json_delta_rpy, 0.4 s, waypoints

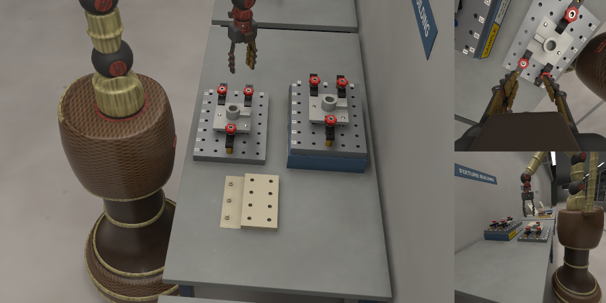R 426 222 222, -1 0 -100, -84 -55 1, 60. Base. Camera 494 -1280 1427, -5 67 -74, 100 8 0

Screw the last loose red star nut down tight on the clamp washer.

{"done": true}
